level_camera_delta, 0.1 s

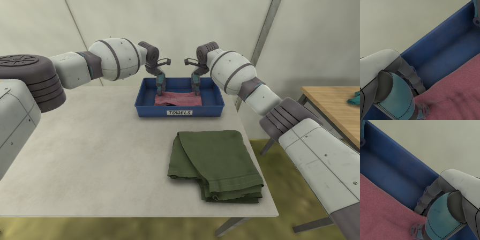R 97 511 736, 1 96 -28, -10 28 96, 22, tips 21 37 153, 30 79 155, 6 79 154. L -116 511 734, 1 96 -28, -10 -28 -95, 21, tips 21 -37 153, 30 -79 155, 5 -79 155. Base. Head 0 46. Camera 545, 0 72 70, 100 0 0

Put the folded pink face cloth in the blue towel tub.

R499500502503500500504t500499500i500501500m500502500 L500500502503500500504t500501500i500499500m500499500 B500500500 E500500
